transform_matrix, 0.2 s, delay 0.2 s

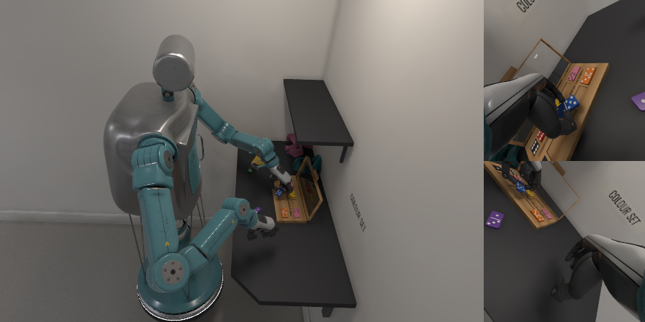R 402 -216 73, 0 0 -100, 97 25 0, 23, tips 16 21 106, 16 73 108, 6 44 74. L 493 59 44, 0 0 -100, -90 45 0, 11, tips 18 -28 107, 18 -64 108, 7 -44 65. Base. Camera 322 -902 961, 0 79 -61, 100 2 3
right matrix: -0.255 0.967 -0.005 0.402 0.967 0.255 -0.001 -0.216 0.001 -0.005 -1.000 0.073; gripper: 0.023; thumb: 0.016 0.021 0.106; index: 0.016 0.073 0.108; middle: 0.006 0.044 0.074
left matrix: -0.445 -0.895 -0.004 0.493 -0.895 0.445 -0.002 0.059 0.004 0.003 -1.000 0.044; gripper: 0.011; thumb: 0.018 -0.028 0.107; index: 0.018 -0.064 0.108; middle: 0.007 -0.044 0.065
base: 0.000 0.000 0.000

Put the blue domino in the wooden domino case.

right matrix: -0.255 0.967 -0.005 0.402 0.967 0.255 0.000 -0.216 0.001 -0.004 -1.000 0.073
left matrix: -0.191 -0.982 0.003 0.524 -0.982 0.191 -0.002 0.041 0.002 -0.003 -1.000 0.039; gripper: 0.000; thumb: 0.017 -0.031 0.105; index: 0.018 -0.060 0.107; middle: 0.007 -0.044 0.064
